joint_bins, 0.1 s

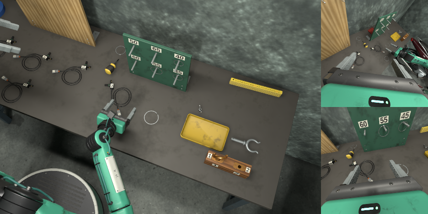R joints 1 46 -26 126 -9 -55 -124, 561 -293 106, 90 -1 -43, -1 -100 1, 90. L joints 56 31 -30 120 -108 87 20, 562 79 393, 38 -67 -64, -76 -62 20, 110. Torso joints 680. Base. Camera 163 -624 1289, 35 15 -92, 37 -93 0

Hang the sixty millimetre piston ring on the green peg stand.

126 126 124 136 134 113 125 208 128 128 128 128 128 128 128 255 128 128 128 128
